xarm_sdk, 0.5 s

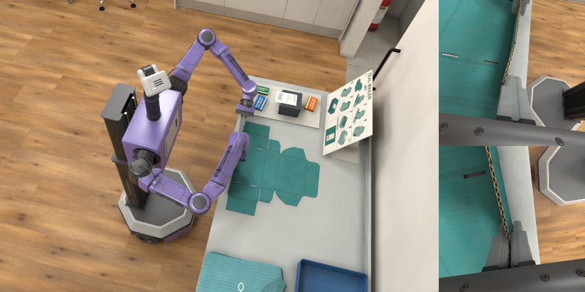R 445 2 39, 1 0 -100, -100 -3 -1, 7. L 433 204 51, 3 -78 -62, -100 -4 0, 0. Base. Camera 480 -900 1630, -7 52 -85, 97 24 7
right.set_servo_cartesian([445.0, 2.1, 39.0, -179.7, 0.1, -88.4])
right.set_gripper_position(65)
left.set_servo_cartesian([432.8, 203.8, 50.7, 179.8, -51.7, -87.6])
left.set_gripper_position(0)
base.move(0.0, 0.0, 0.0)

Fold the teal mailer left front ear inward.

right.set_servo_cartesian([445.5, 1.7, 37.9, -179.8, 0.1, -88.3])
right.set_gripper_position(0)
left.set_servo_cartesian([488.4, 144.8, 46.3, 179.5, -51.6, -87.5])
left.set_gripper_position(2)
